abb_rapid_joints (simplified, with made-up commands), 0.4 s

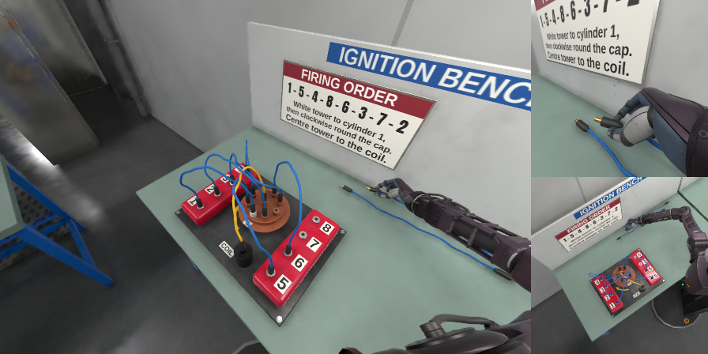R joints 1 74 -26 74 -2 6 123, 492 -501 888, 54 40 -74, 77 -59 24, 5, tips 13 27 104, 14 50 105, 5 38 52, -9 35 47, -18 35 43. Torso joints 703. Base. Camera 129 -22 1426, 68 -15 -72, -22 -98 0
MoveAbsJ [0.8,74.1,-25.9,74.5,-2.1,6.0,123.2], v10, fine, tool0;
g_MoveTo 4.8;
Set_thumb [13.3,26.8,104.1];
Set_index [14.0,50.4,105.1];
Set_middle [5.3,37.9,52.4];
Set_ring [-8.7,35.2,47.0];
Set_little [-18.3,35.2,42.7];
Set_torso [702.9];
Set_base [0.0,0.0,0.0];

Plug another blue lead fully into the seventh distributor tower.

MoveAbsJ [-9.7,69.2,-8.6,78.7,-13.7,15.6,114.5], v200, fine, tool0;
g_MoveTo 0.0;
Set_thumb [13.6,36.8,101.3];
Set_index [15.2,40.6,101.9];
Set_middle [5.3,38.0,52.3];
Set_ring [-8.9,35.4,46.8];
Set_little [-18.0,35.2,42.6];
Set_torso [701.2];
Set_base [0.1,-0.2,0.0];
